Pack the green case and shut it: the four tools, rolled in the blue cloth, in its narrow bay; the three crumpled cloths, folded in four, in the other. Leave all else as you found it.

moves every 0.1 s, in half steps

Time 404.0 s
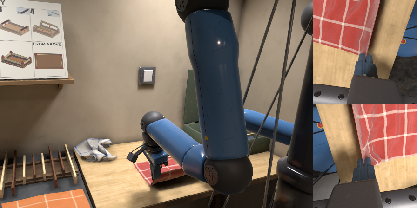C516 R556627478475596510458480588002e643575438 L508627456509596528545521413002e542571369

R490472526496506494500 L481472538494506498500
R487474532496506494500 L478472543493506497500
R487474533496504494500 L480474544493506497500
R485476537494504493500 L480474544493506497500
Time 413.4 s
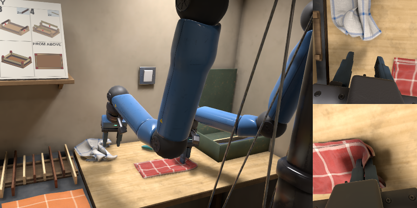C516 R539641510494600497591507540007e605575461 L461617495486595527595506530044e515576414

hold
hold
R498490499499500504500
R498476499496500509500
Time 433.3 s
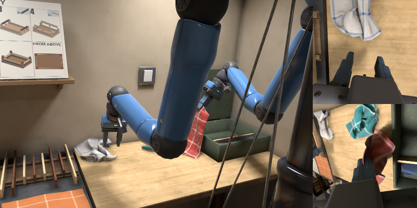C516 R557589549444582487571556543002e611570483 L461617495486595527595506530044e515576414

R512496556500502500500
R517498548
R527504539499502497500
R538510530500500494500
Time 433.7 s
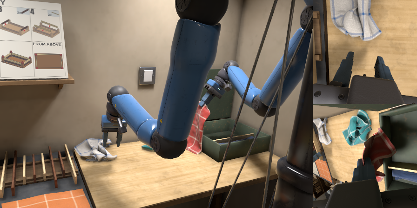C516 R562590559445582487572555542002e611566492 L461617495486595527595506530044e515576414

R543520526500500494500
R545528527500500494500
R547532527500500494500
R548532526500500494500
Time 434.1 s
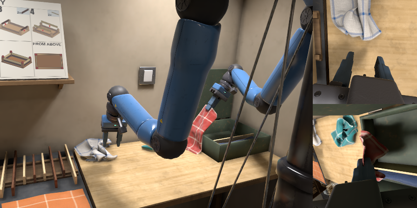C516 R572596565448585487574552542002e614564495 L461617495486595527595506530044e515576414

R548532526503500493500
R546530525504500489500
R547528523505502487500
R547528523505502487500
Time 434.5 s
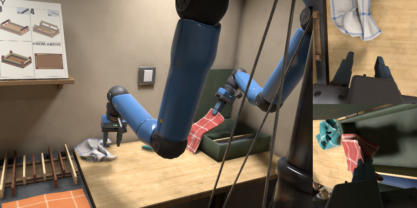C516 R583603570455589489579545543002e616563498 L461617495486595527595506530044e515576414

R549528524505500487500
R548528526506500485500
R549530524506500485500
R547530523506500485500
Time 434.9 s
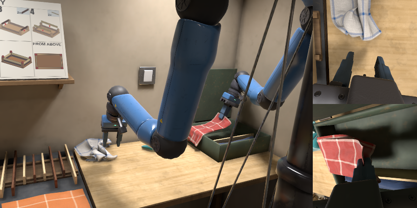C516 R594610576465593493583534545002e618561500 L461617495486595527595506530044e515576414

R547530523509502484500
R549530524509502484500
R549530524509502484500
R546528525509502484500
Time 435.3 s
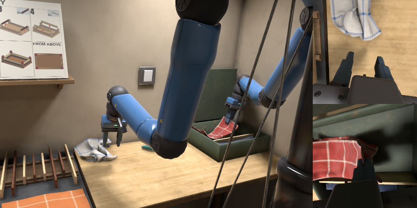C516 R604617581476597499586522545002e620560502 L461617495486595527595506530044e515576414

R538524519508500486500
R527518513504500489500
R515508506503500493500
hold
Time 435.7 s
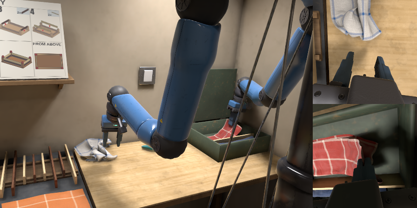C516 R609620584483599502588514546002e621559503 L461617495486595527595506530044e515576414

hold
R500500500
hold
hold
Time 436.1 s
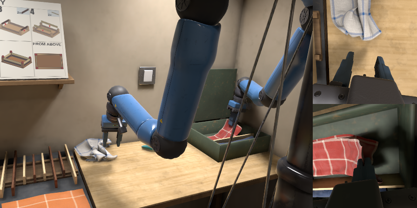C516 R609620584483599502588514546002e621559503 L461617495486595527595506530044e515576414

hold
hold
R490498494500502500500
R481496488501502498500
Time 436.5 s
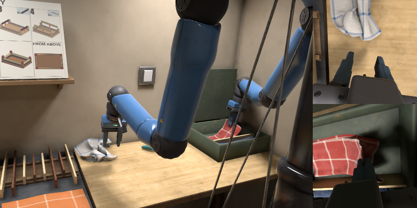C516 R608620583483599503588514545002e620560502 L461617495486595527595506530044e515576414

R473496483501502496500
R465496480502504494500
R461496478502504494500
R461494478502504494500
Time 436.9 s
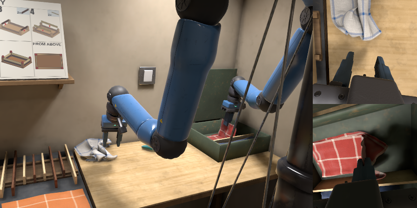C516 R600619579487599505590509543002e617563497 L461617495486595527595506530044e515576414

R462492481502504494500
R463492479500502494500
R462492481500502494500
R462494481500502494500
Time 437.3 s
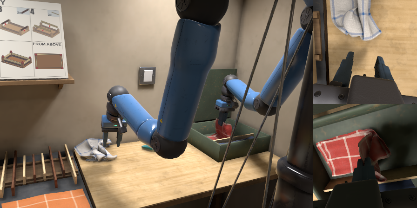C516 R592617574492600506591505541002e613565493 L461617495486595527595506530044e515576414

R462498481500502494500
R462504481501502492500
R464508481501502492500
R464512483501502492500
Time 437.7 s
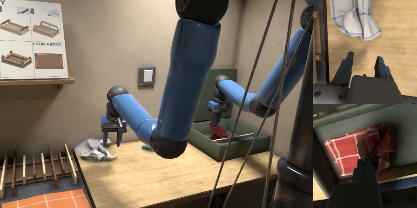C516 R584618570499600507592499540002e609566491 L461617495486595527595506530044e515576414

R465518484501502492500
R467522485501502492500
R469526486500500494500
R473530487502500494500
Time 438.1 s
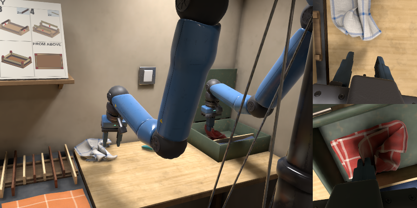C516 R576624567504600507592493539002e605566489 L461617495486595527595506530044e515576414

R475532488502500494500
R477534488500500496500
R480536492500500496500
R481536493
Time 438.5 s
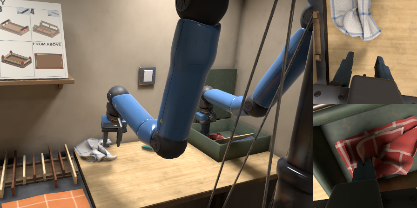C516 R571632565508599507591489539002e602565489 L461617495486595527595506530044e515576414

R485530494501500498500
R491522496501500498500
R495512496
hold
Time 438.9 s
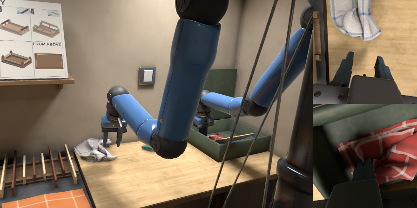C516 R569636564509599508591488539002e600565489 L461617495486595527595506530044e515576414

hold
hold
R500498500498500499518
R500496500498500499522
R496490499
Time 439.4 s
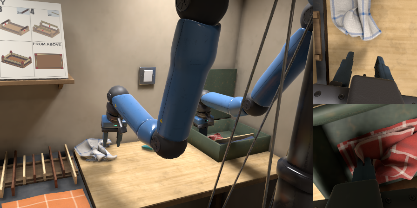C516 R569636564509599507591489539002e600565490 L461617495486595527595506530044e515576414

R493482497502500501525
R494476498501500503500
R500470500501500509509
R506462507501500513500
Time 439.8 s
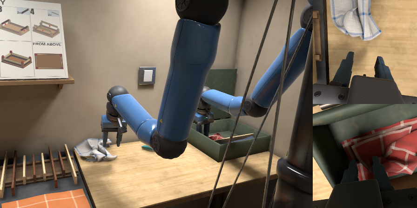C516 R568631564506600508592491539032e601566488 L461617495486595527595506530044e515576414

R510456508502500516505
R513456510500500515500
R519460512499498513505
R525464519499500508500
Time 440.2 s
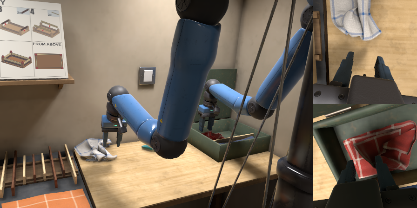C516 R571621566495600508592501540042e605567487 L461617495486595527595506530044e515576414

R529468520499500504500
R527474517499500504500
R523484513
R512492507
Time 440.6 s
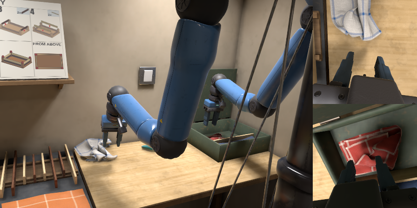C516 R577616570492599507592505539042e607566490 L461617495486595527595506530044e515576414

R503498503500500500503
R500500500
hold
hold
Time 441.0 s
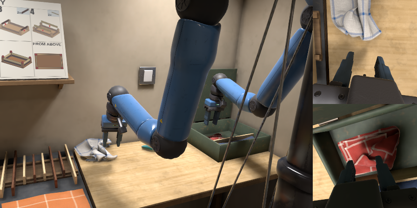C516 R578616570492599507592505539045e607566490 L461617495486595527595506530044e515576414

hold
hold
R506502502500506500500
R513504505499514502497
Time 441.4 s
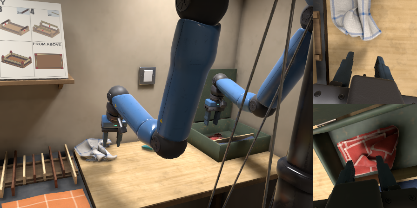C516 R578616570492599508593505536045e607566490 L461617495486595527595506530044e515576414

R520506508499522502500
R523508512499528502500
R525510512499530502500
R525508512499530502500
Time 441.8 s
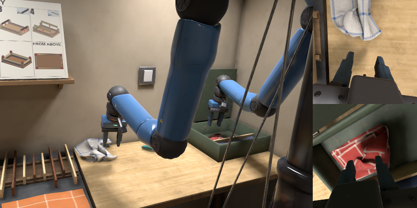C516 R584618573492599509599507516042e609566491 L461617495486595527595506530044e515576414

R524508510501530503500
R524508510501530503496
R526508510499530502500
R525508512499530502500
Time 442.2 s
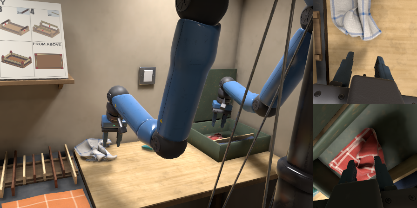C516 R589620575492599510599508492038e611566492 L461617495486595527595506530044e515576414

R525508512499530502500
R523508512499528502500
R520506508502524501500
R515504506502518501500
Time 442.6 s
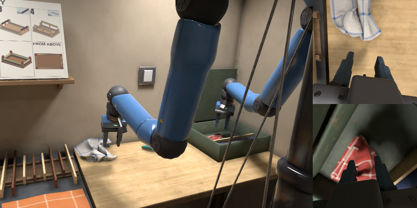C516 R594622578494599512596510472038e613566492 L461617495486595527595506530044e515576414

R507502503
R502500501500502500500
hold
hold
R500506494498496499495
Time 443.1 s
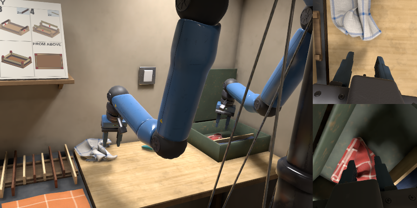C516 R595622578494599512595510470038e613566492 L461617495486595527595506530044e515576414

R503514488494492498491
R503524486493488495500
R503530488493486495488
R503532493495490496500
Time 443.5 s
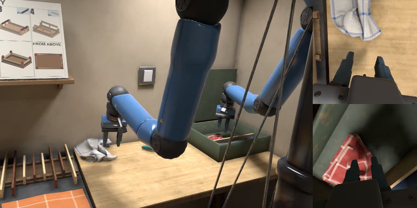C516 R595627575496600507597506478026e613565493 L461617495486595527595506530044e515576414

R501530498
R501526498498498499500
R501520498
R500510500
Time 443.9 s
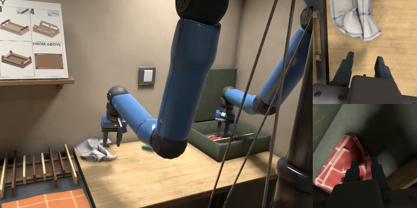C516 R595633575497600505598504480026e612565494 L461617495486595527595506530044e515576414

R500502500
hold
R501500498500500500474
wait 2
R500498500
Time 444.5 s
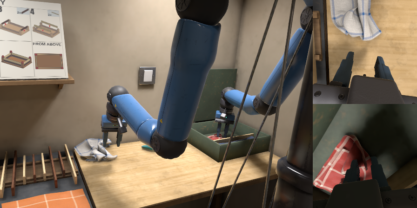C516 R595633575497600505598504480026e612565494 L461617495486595527595506530044e515576414

hold
hold
R500500500
hold
hold
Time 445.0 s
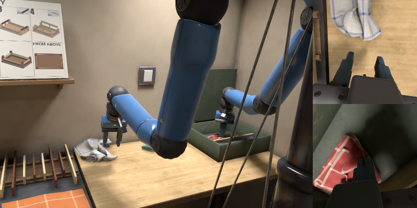C516 R595633575497600505598504480002e612565494 L461617495486595527595506530044e515576414

hold
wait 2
R498488499502498501500
R494476498502496501500
R489468496504494501500
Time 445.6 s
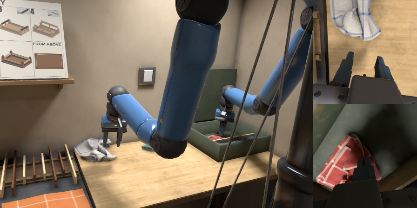C516 R594630575496600507598505482002e612565493 L461617495486595527595506530044e515576414

R484464496504492501500
R482466497504492501500
R479472494504492500500
R473476491503490499500
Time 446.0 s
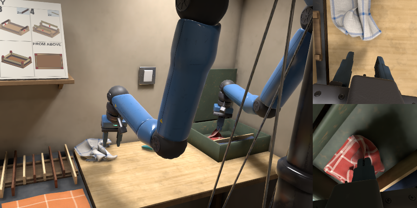C516 R590623573495599510599506489002e612566490 L461617495486595527595506530044e515576414

R470478490502488501500
R465480490504490501500
R461484489504490501500
R467488491502492501500
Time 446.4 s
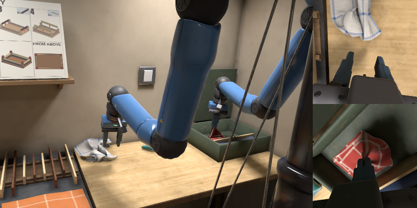C516 R582619571494599511600507497002e609567489 L461617495486595527595506530044e515576414

R475494492502494501500
R487498495
R496500499500498500500
R500500500
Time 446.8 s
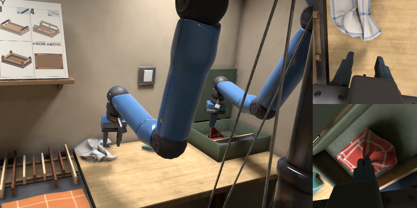C516 R580619571493599512600507499002e608567488 L461617495486595527595506530044e515576414

hold
R498500499500502500500
R494502500501508503500
R487504501503516503500
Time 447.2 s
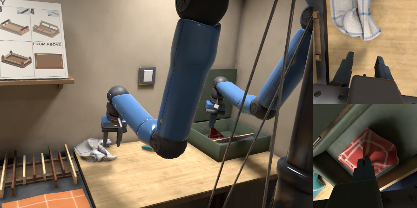C516 R579619571493599513600508495002e608567488 L461617495486595527595506530044e515576414

R478508500502524505500
R475514499503530508500
R472516500503532508500
R470518499503532510500
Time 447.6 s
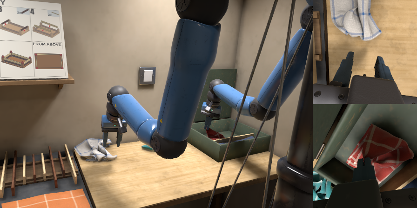C516 R573622571491598517595513472002e607568487 L461617495486595527595506530044e515576414

R470520499503534510500
R470522499501534509500
R472522500499534508500
R473524502501532509500
